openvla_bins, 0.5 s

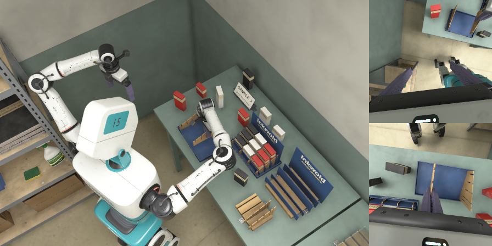R 120 60 1850, 8 54 84, -49 -71 50, 3. L -295 -147 1664, 8 53 85, 78 50 -39, 128. Base. Camera 1716, -8 -53 -84

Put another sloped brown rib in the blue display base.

97 94 179 128 130 129 0 128 128 128 128 128 128 255 128 128 128
